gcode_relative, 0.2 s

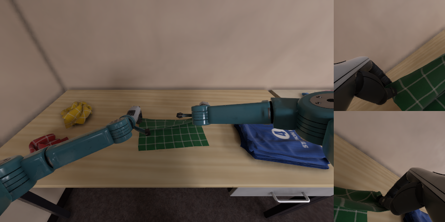R 648 -179 897, 30 -14 -94, 85 -42 33, 0, tips 22 44 123, 16 56 125, 4 48 122. L 627 133 898, 45 -8 -89, -89 -6 -45, 0, tips 15 -44 123, 17 -54 125, 4 -49 123. Base. Head 0 40. Camera 165 0 1343, 77 0 -64, 0 -100 0

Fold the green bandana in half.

T1 G91 G1 X-12.2 Y-1.9 Z-11.8 A-0.4 B-0.5 C0.3 S0.1
T2 G91 G1 X-11.9 Y-2.4 Z-12.2 A0.8 B-1.7 C0.8 S0.0
